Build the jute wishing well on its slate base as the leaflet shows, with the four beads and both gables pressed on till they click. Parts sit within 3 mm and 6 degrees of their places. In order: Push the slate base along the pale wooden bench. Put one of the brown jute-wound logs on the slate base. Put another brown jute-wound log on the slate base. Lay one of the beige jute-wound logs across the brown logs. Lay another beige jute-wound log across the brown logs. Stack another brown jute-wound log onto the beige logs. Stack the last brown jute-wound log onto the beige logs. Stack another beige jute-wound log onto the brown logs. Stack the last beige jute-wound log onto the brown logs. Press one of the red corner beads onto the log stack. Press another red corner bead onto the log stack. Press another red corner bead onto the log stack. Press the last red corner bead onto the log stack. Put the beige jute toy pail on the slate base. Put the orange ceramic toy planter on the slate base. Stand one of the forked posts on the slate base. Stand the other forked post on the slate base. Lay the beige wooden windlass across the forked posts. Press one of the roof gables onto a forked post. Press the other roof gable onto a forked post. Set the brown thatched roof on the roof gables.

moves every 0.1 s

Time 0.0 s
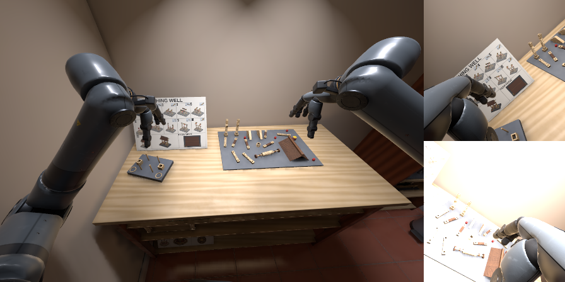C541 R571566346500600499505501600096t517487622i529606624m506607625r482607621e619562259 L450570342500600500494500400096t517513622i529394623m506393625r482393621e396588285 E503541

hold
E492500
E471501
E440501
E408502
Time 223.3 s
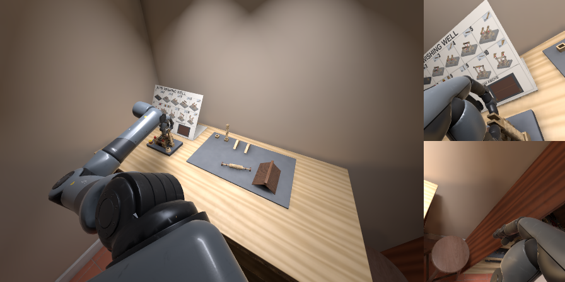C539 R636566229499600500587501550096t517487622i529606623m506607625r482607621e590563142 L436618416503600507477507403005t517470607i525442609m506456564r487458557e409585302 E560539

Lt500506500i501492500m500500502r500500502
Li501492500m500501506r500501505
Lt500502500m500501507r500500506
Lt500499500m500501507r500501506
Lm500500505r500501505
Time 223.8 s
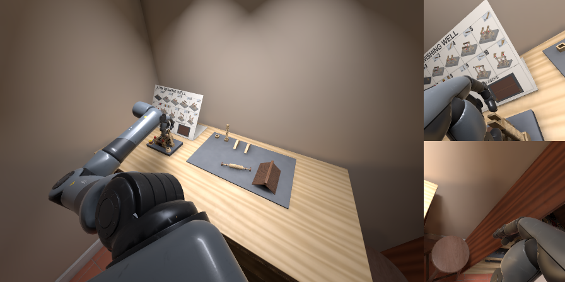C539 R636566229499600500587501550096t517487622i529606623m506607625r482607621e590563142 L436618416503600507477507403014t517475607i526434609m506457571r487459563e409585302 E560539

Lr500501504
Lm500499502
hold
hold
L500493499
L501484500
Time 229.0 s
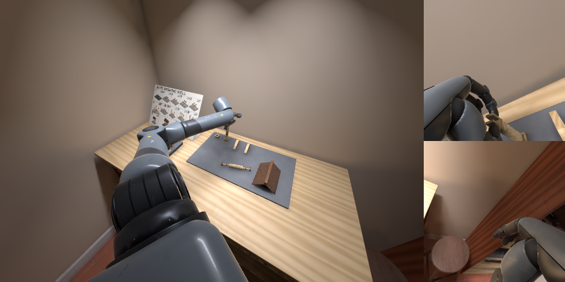C539 R636566229499600500587501550096t517487622i529606623m506607625r482607621e590563142 L523621432503600505472506404003t517469607i525444609m506456568r487460560e448577343 E560539

L500496500
L500490500m500500497r500499497
L499485500
L499481500m500500497
L489479500m500499498r500499499
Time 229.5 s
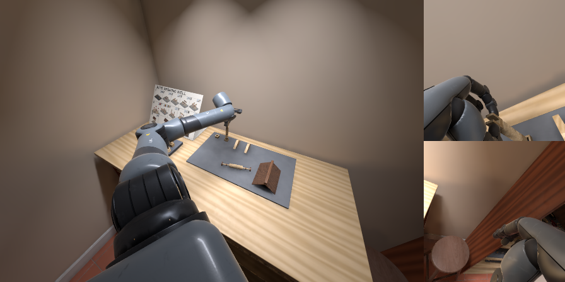C539 R636566229499600500587501550096t517487622i529606623m506607625r482607621e590563142 L522614432503600505472506404003t517469607i525444609m506456564r487459557e447575344 E560539

L474478500
R499500501 L456481500
L443485500
R499499500 L436489500500499500500
L435490499
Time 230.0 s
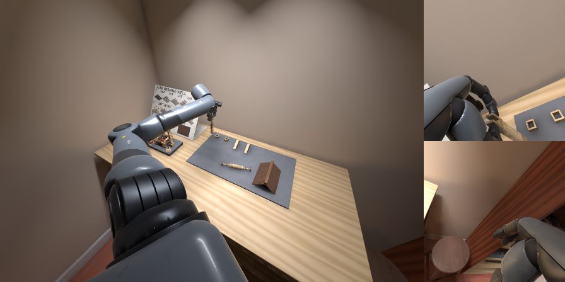C539 R636566229499600500587501550096t517487622i529606623m506607625r482607621e590563142 L499607432504600506472506404003t517469607i525444609m506455563r487458557e432571337 E560539

R500500499 L436489498
L435489498e475503477
R500500499 L434490498500499501500e478500479
L433490498e482502481
L434489498
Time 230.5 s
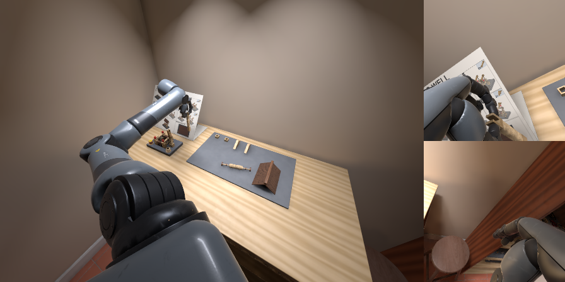C539 R636566229499600500587501550096t517487622i529606623m506607625r482607621e590563142 L460600432503600506473507404003t517469607i525444609m506455563r487458557e419573325 E560539

L435489498
L435489498499499501500
L434489498
L436493498
L436499498e496493498
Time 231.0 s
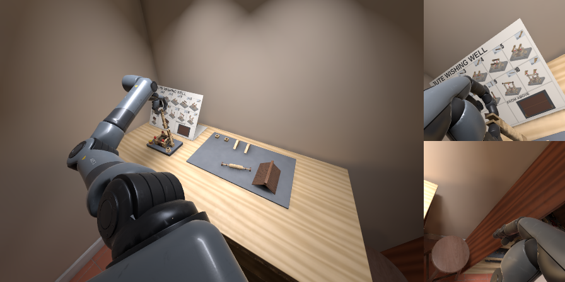C539 R636566229499600500587501550096t517487622i529606623m506607625r482607621e590563142 L424596431503600506474506404003t517469607i525444609m506455563r487458557e414573320 E560539

L445513498500499501500e497497497
L462531499e500507497
L479538500e501510497
L492532500e501510498
L498519500
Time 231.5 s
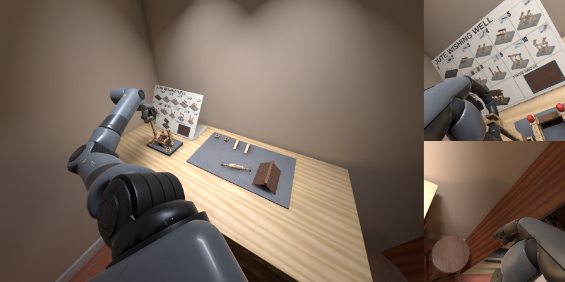C539 R636566229499600500587501550096t517487622i529606623m506607625r482607621e590563141 L410610431502600506474506404003t517469607i525444609m506455563r487458557e414575318 E560539

L500508499
hold
hold
hold
L501501500500499499500
L501502500500498498500
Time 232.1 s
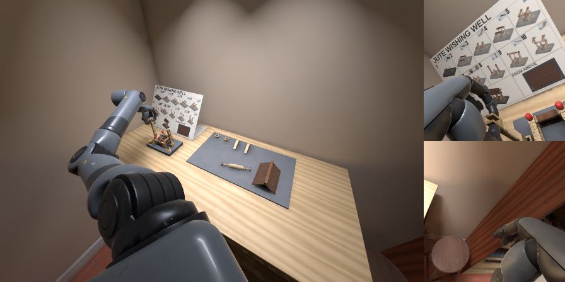C539 R636566229499600500587501550096t517487622i529606623m506607625r482607621e590563141 L409611431502600506475506403003t517469607i525444609m506455563r487458557e414576318 E560539

R500500501 L500504500
L500505500
R500500500 L500506500
L500506500
hold
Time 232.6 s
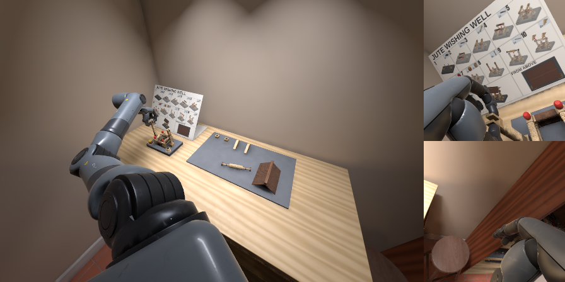C539 R636566229499600500587501550096t517487622i529606623m506607625r482607621e590563142 L410614431504600506476507403003t517469607i525444609m506455563r487458557e415578318 E560539

hold
R500500499 L501500499
hold
hold
L500504500
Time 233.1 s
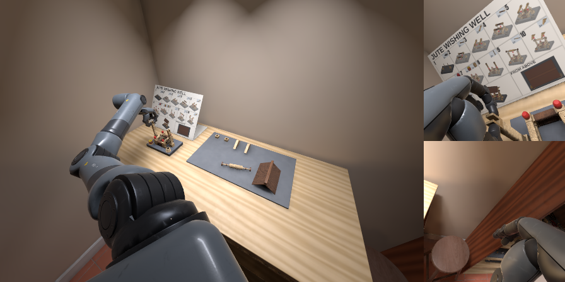C539 R636566229499600500587501550096t517487622i529606623m506607625r482607621e590563141 L410614431504600506476507403003t517469607i525444609m506455563r487458557e415578317 E560539

L500509500
L500510500
L500508500
hold
hold
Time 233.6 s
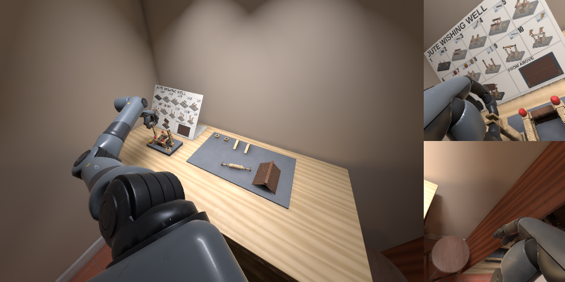C539 R636566229499600500587501550096t517487622i529606623m506607625r482607621e590563142 L410618431504600506476507403003t517469607i525444609m506455563r487458557e415579317 E560539

hold
Lt501495498i500505498r500499500
Lt500498499i500502499r500499500
Lt500501500i500499500r500501500
Lt500502500r500501500
Lt500502500i500498500
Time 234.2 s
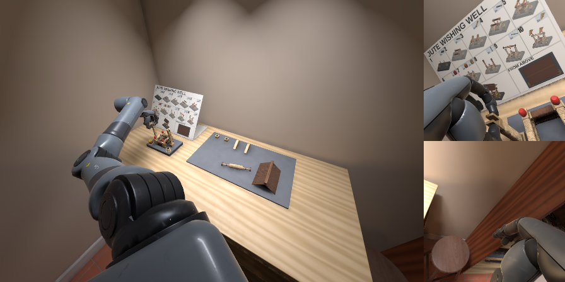C539 R636566229499600500587501550096t517487622i529606623m506607625r482607621e590563142 L410618431504600506476507403005t517470607i525443609m506455563r487458557e415579317 E560539

Lt500503500i500497500
Lt501505501i501492500m500500502r500500502
Lt501505500i501492500m500501505r500501505
L500500500t501501500m500500506r500500506
Lt500499500m500500506r500501506
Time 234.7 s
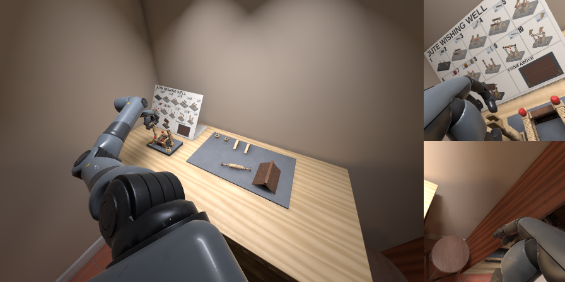C539 R636566229499600500587501550096t517487622i529606623m506607625r482607621e590563141 L410618431504600506476507403014t517476607i526434609m506456568r487459561e415579317 E560539

Lm500500506r500501505
Lr500501504
Lm500501503
hold
hold
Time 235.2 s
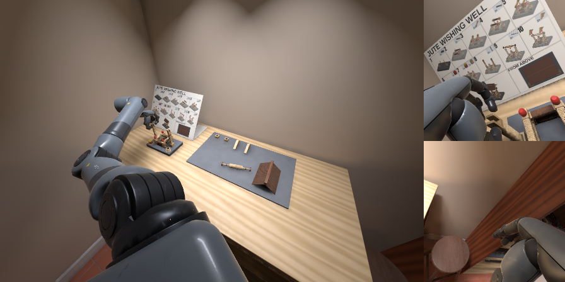C539 R636566229499600500587501550096t517487622i529606623m506607625r482607621e590563141 L410618431504600506476507403013t517474608i526434609m506456574r487460566e415579317 E560539

L500493500m500500501
L500485500
L504476498
L510472494
L526479487
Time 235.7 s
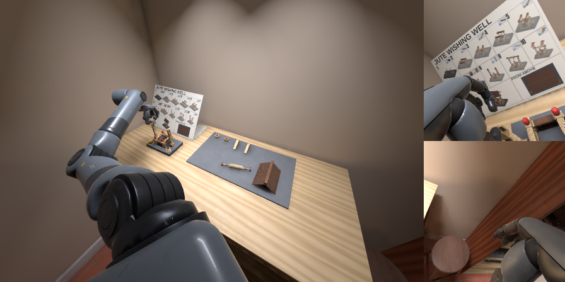C539 R636566229499600500587501550096t517487622i529606623m506607625r482607621e590563141 L413608429503600506476507403013t517474608i526434609m506456575r487460566e414577316 E560539

L542490479
L552501475499501500500
L556509473e494511480
L557512473498501500500e496510483
L556513473e499510488
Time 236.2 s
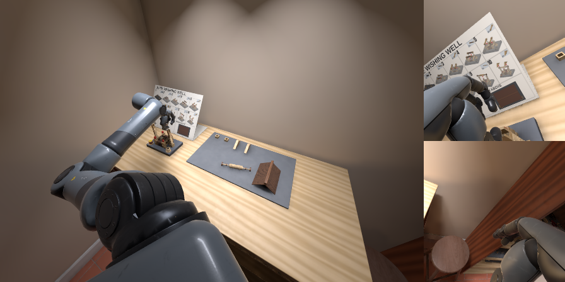C539 R636566229499600500587501550096t517487622i529606623m506607625r482607621e590563142 L442610415502600505475505403013t517474608i526434609m506456575r487460566e410583306 E560539

L556513474e501510492
L557512475499501500500
L557512474
L556511475499501500500
L555512475
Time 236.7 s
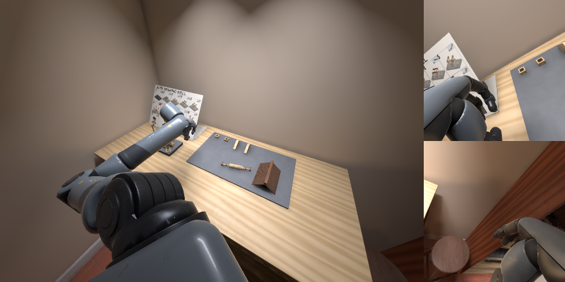C539 R636566229499600500587501550096t517487622i529606623m506607625r482607621e590563142 L472617401502600504475504403013t517474608i526434609m506456575r487460566e411588303 E560539

L556512474498501500500
L556512474e511506514
L556511475e512505517
L556512474499501500500e516506521
L556512474e520507523
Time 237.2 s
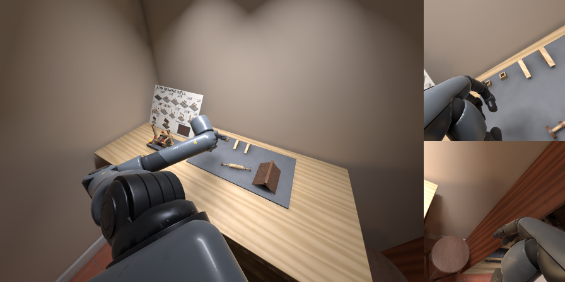C539 R636566229499600500587501550096t517487622i529606623m506607625r482607621e590563142 L499623387502600502474502404013t517474608i526434609m506456575r487460566e418592312 E560539

L555511475499501500500e524507525
L554511475
L551511477499501500500
L544511480
L528514487
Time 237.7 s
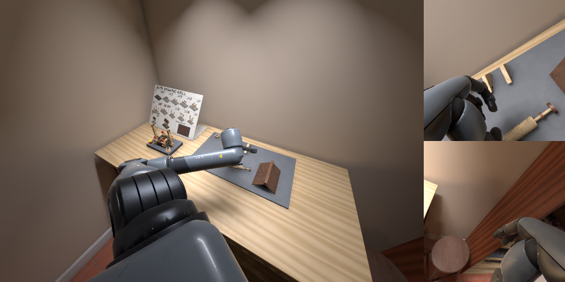C539 R636567229499600500587501550096t517487622i529606623m506607625r482607621e589563141 L528629373501600501473501404013t517474608i526434609m506456575r487460566e433597324 E560539

L514515493
R499499501 L504510497
hold
hold
hold
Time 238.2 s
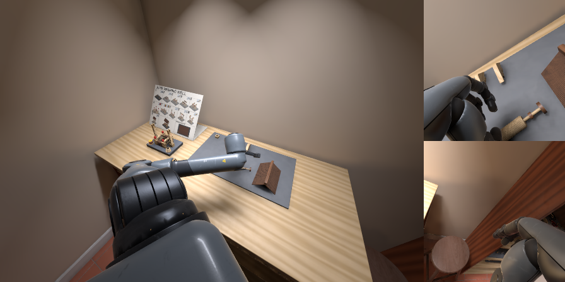C539 R636566229499600500587501550096t517487622i529606623m506607625r482607621e590563142 L531633372501600500473501404013t517474608i526434609m506456575r487460566e436599325 E560539

R500500498
Lt500503504i500496506m500500504
Lt499513512i501484514m500495521
L500500500t500525515i502470515m500473542
Lt500532511i503469508m500448544
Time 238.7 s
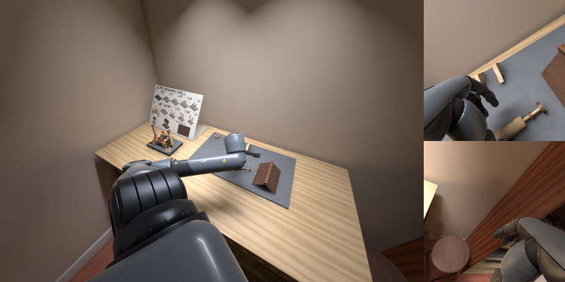C539 R636566229499600500587501550096t517487622i529606623m506607625r482607621e590563141 L530633372501600500473501404035t516486619i527417623m506452597r487460566e436599325 E560539

Lt500527503i502477500m500447527
hold
R500500500 Lm500481500
hold
Lt500498501i500502501m500504500
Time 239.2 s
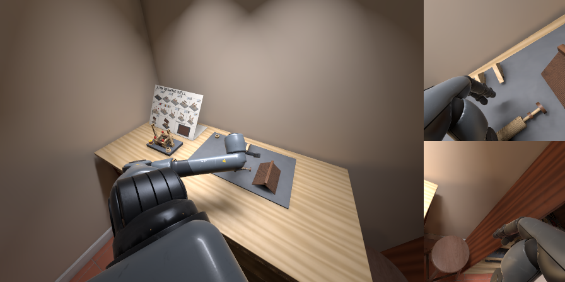C539 R636566229499600500587501550096t517487622i529606623m506607625r482607621e590563141 L531633372501600500473501404096t516513622i529394623m506394625r487460566e436599325 E560539

L500502500t500492502i499508502m500511500
L500505500t500489502i499511502m500511500
L500506500t500487501i499511500m500511500
L500505500i500506498m500512500
L500504500m500512500
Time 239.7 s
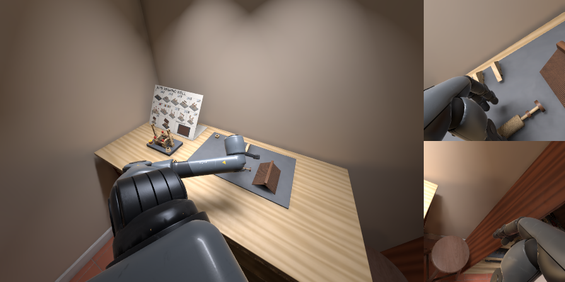C539 R636566229499600500587501550096t517487622i529606623m506607625r482607621e590563141 L531635372501600500472501404069t517497626i528410625m506413625r487460566e436599324 E560539

L499505500i500504499m500512500
L499506500499500501500t500498498i499509500m500512500
L500508500t500492499i499512500m500507500
L500510501500500500500t500489500i499511500m500506500e499499500
L500513500t500488500i499511500
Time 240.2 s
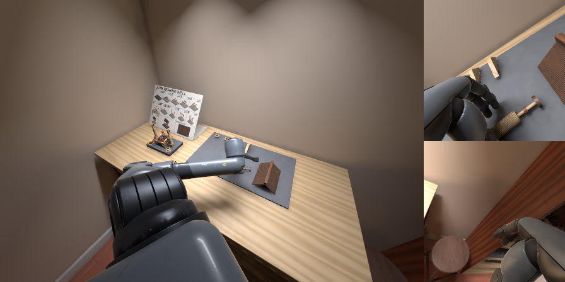C539 R636566229499600500587501550096t517487622i529606623m506607625r482607621e589563141 L530640373501600500472500404047t517489624i526423625m506426625r487460566e436600324 E560539

L500513500t500489500i500505500
L500512500t500499500i500501500
L500507500t500497499i500502499m500503499r500500499
Lt500499500i500502500m500501500r500500501
Lt500495500
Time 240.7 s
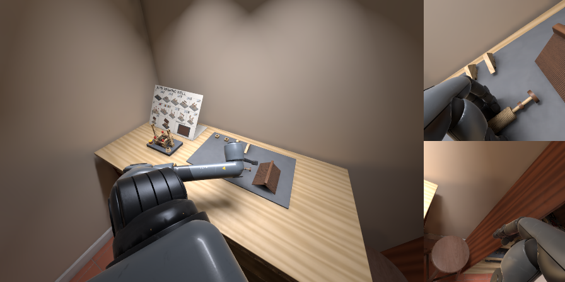C539 R636566229499600500587501550096t517487622i529606623m506607625r482607621e589563141 L530644372501600500473500404037t517482623i526428624m506429624r487460566e436601323 E560539

Lt500498500m500501500r500500501
Li500502500m500502500
Lt500495500i500505500m500505500
Lm500505500
Li500505500m500505500
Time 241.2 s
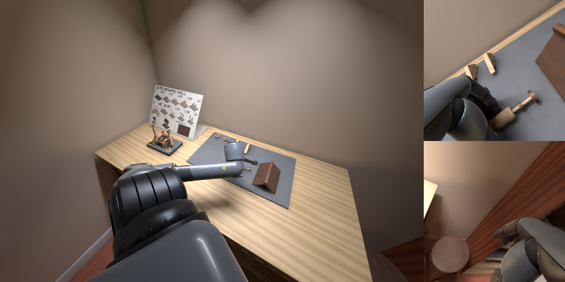C539 R636566229499600500587501550096t517487622i529606623m506607625r482607621e590563141 L530644372501600500473500404026t517476623i525433625m506434625r487460567e436601323 E560539

Lt500496500i500505500m500505500
Lt500496500i500505500m500505500
Lt500496500i499505500m500505500
Lt500501500i499505500m500501500
Lt500497499i500502499m500502499
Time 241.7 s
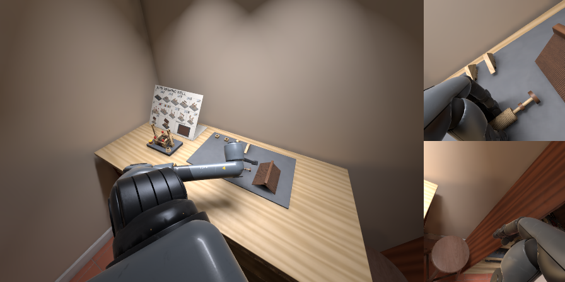C539 R636566229499600500587501550096t517487622i529606623m506607625r482607621e590563141 L531644373501600500473500404020t517475624i525439625m506438625r487460567e436601323 E560539

Lt501489497i500504498m500505497r500500498
Lt502481495i500506497m500508496r500500497
Lt502480494i499508497m500509496
Lt502482495r500500497
L500498500r500500497
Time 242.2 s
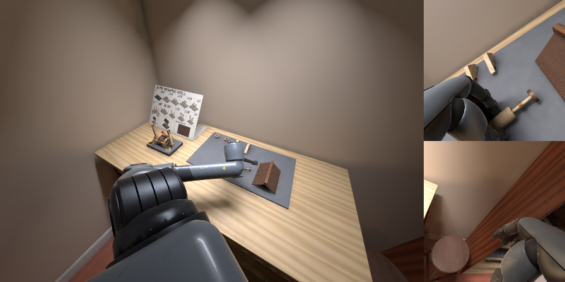C539 R636566229499600500587501550096t517487622i529606623m506607625r482607621e590563141 L530644372501600500473500404017t517472623i525438624m506439624r487460563e436601323 E560539

L500491500r500500497
L499482501r500500497
L494469503
L487461506500501500500r500500497
L472463513500502500500
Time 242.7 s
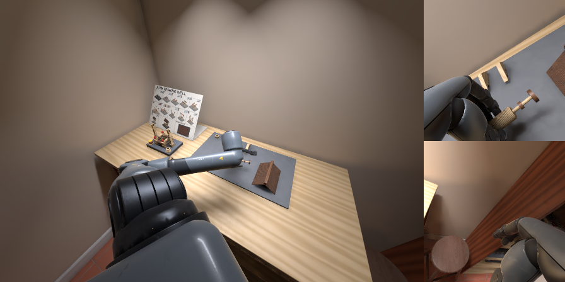C539 R636567229499600500587501550096t517487622i529606623m506607625r482607621e589563141 L528632374501600500472500404016t517472623i525438624m506439624r487460560e433597324 E560539

L456469521500503501500
R499499501 L447476525500504501500t501482495r500499498
L444481526501504500500e470487476
L443482526501503500500
L444482525500503500500r500498499
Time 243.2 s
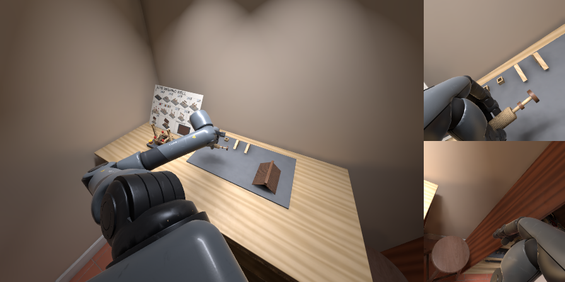C539 R636566229499600500587501550096t517487622i529606623m506607625r482607621e590563142 L497618389501600501465501406016t517472623i525438624m506439624r487459557e418590313 E560539

R500500499 L444482525500503500500
L444482525500503501500
L443482525500503501500
L443482525500504500500
L443482525500504500500
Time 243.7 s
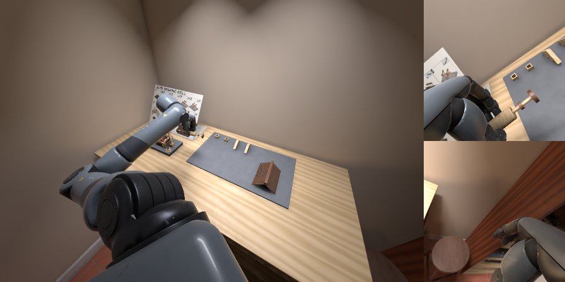C539 R636566229499600500587501550096t517487622i529606623m506607625r482607621e590563141 L467608402501600500459501409016t517472623i525438624m506439624r486457556e412586306 E560539

L443481525500503501500
L443481525500503501500
L443482525500503500500
L444483525501503500500e500483514
L446487524501503501500
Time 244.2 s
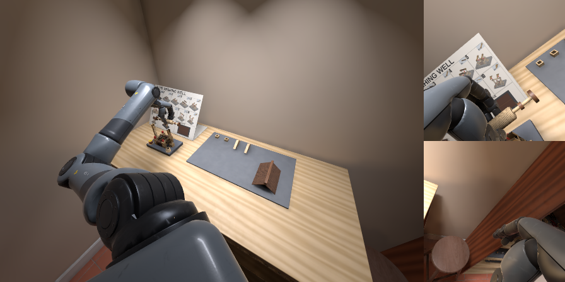C539 R636566229499600500587501550096t517487622i529606623m506607625r482607621e590563141 L436598417501600500453501412016t517472623i525438624m506439624r486457556e411579311 E560539

L454504520500503501500
L467521514500502500500
L482527508
L494523503
L499513499
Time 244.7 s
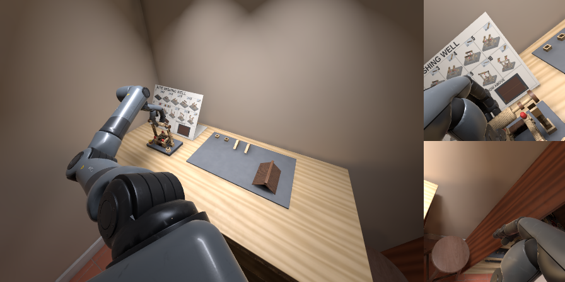C539 R636566229499600500587501550096t517487622i529606623m506607625r482607621e590563141 L424608422501600500451501413016t517472623i525438624m506439624r486457556e413578315 E560539

L501504499
hold
L500500500
L500500500500501500500
L500501500500502500500
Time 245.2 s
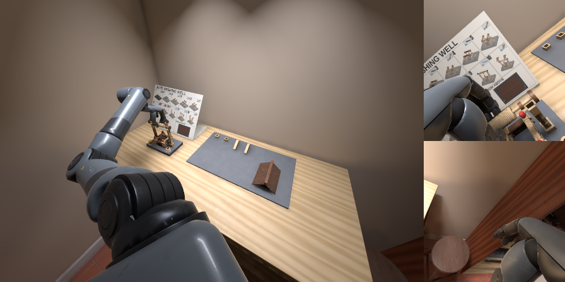C539 R636566229499600500587501550096t517487622i529606623m506607625r482607621e590563141 L424609422501600501450501413016t517472623i525438624m506439624r486457556e413579315 E560539

L501502500499504500500
L501504500
L500505501
L500506500
L500506500
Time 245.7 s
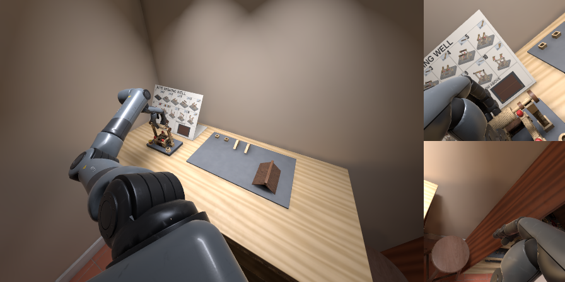C539 R636566229499600500587501550096t517487622i529606623m506607625r482607621e590563141 L424611422501600500447500415016t517472623i525438624m506439624r486457556e414579316 E560539

L500505500
L500505500
L500504499
hold
hold
L500499500
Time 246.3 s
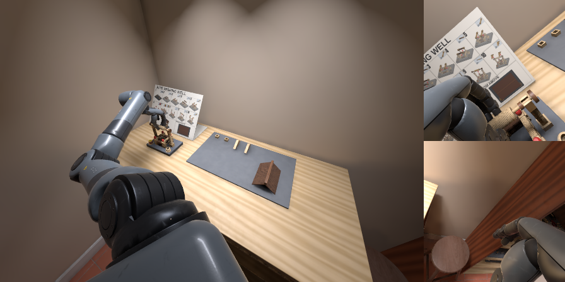C539 R636566229499600500587501550096t517487622i529606623m506607625r482607621e590563142 L424613422501600500447500415016t517472623i525438624m506439624r486457556e414580316 E560539

L500500500
L500503500
L500506500
L500506500
L500505500
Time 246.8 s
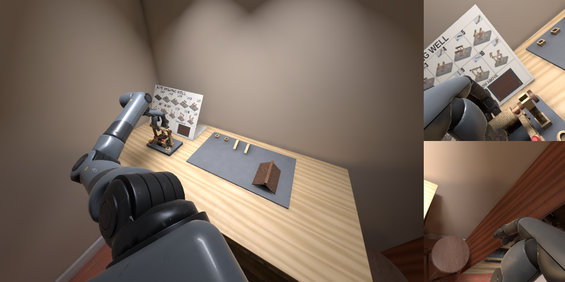C539 R636566229499600500587501550096t517487622i529606623m506607625r482607621e590563141 L424615422501600499447500415016t517472623i525438624m506439624r486457556e414581316 E560539

hold
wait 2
L500500500t501491498i500504499m500504499
Lt500499500i500501500m500501500
Lt500501500i500499500m500499500
Lt500501500i500498500m500498500
